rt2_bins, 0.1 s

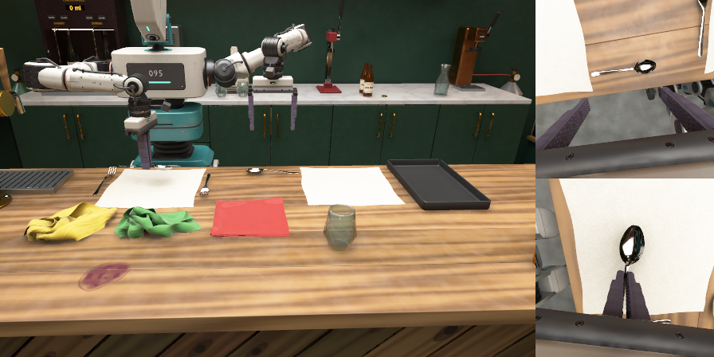R 387 -2 981, 0 0 -100, 98 -20 0, 6. L 294 413 1083, 0 0 -100, 0 -100 0, 128. Base. Camera 1599 353 1463, -91 3 -40, 3 100 1

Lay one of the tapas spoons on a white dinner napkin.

0 126 134 124 128 127 135 254 128 128 128 128 128 128 0 128 128 128
